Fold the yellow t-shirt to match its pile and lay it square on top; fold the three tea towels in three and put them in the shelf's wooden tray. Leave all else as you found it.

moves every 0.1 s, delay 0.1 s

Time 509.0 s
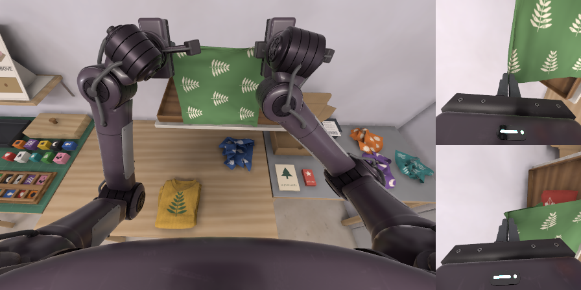C555 R532552373499538593501593462002e581591291 L469553373505537593500593463002e439605282 E500555

R500505516 L500505517
R500505517500500500500 L500505517499500500500
R499506517499500500500 L500506517
R499506517499500500500 L500506518499500500500
R500506517499500500500 L500507518
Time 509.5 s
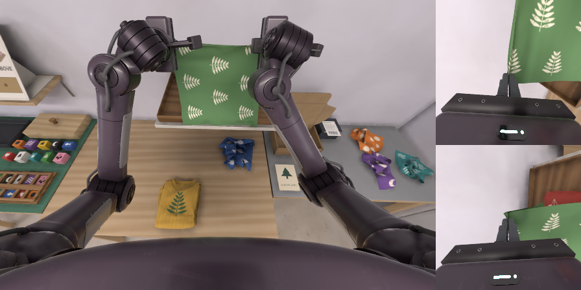C555 R532556384500540592500592460002e567598290 L468556383504540592500592460002e433601286 E500555

R500507518 L500507518499500500500
R500507518499500500500 L500507517
R501508517 L500507517499500500500
R501508516499500500500 L501508517498501500500
R500509516498500500500 L501508516498501500500
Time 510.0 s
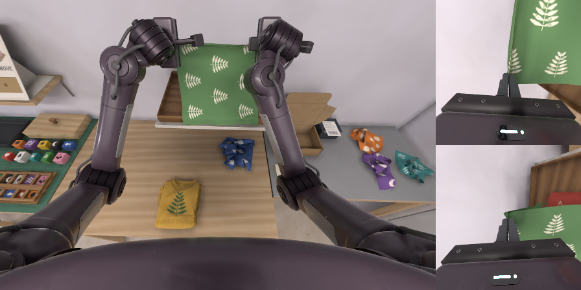C555 R532561394500542591501591458002e553600288 L468561394505542591500591458002e428596289 E500555

R500509516498500500500 L501510516498500500500
R501510515498500500500 L500511516498500500500
R501511515498500500500 L500512515498500500500
R501512515498500500500 L501512514497500500500
R500512514497500500500 L501512514497500500500
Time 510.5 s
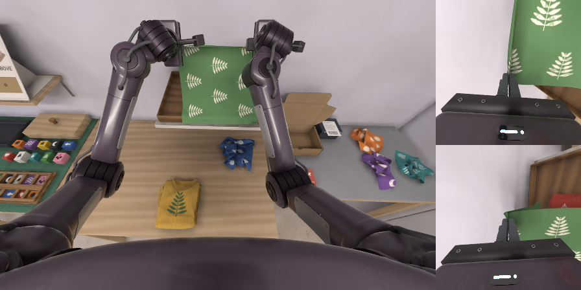C555 R532567404500546589501589454002e545598289 L468567404505546589500589454002e427592292 E500555

R501512514 L501511515498500500500
R501511514498500500500 L501510515498500500500
R501511514498500500500 L501511514498500500500
R501509515498500500500 L501510515499500500500
R501509516 L500510516499500500500
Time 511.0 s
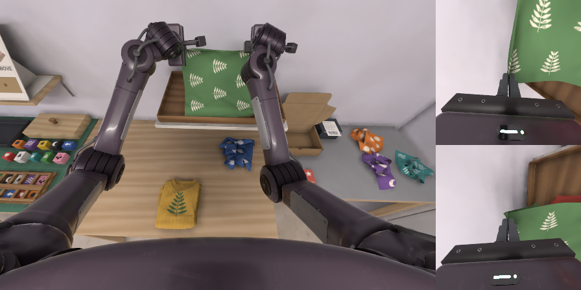C555 R532574413500550586501586450002e541595291 L469574413505550586501586450002e428588295 E500555

R500509516499500500500 L500509516499500500500
R500509515 L501509514499500500500
R501508512499500501500 L501508511499500500500
R502508508499500500500 L500508508499500500500
R502508502498500500500 L501507503498500500500
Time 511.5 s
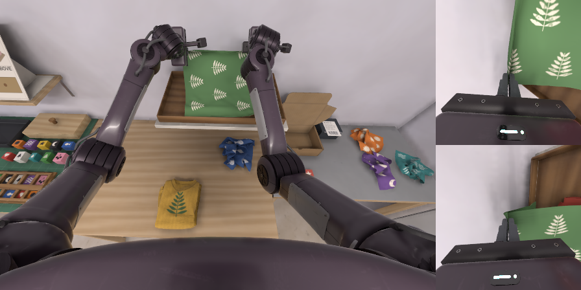C555 R532580422499552585500585448002e539590294 L468580422505552585501585448002e430584298 E500555

R501507497498500500500 L501507497497500500500
R501505493498500500500 L501506493497500500500
R500506490497500500500 L500506490497500500500
R501506488497500500500 L500506488497500500500
R501506487497500500500 L501506488497500500500
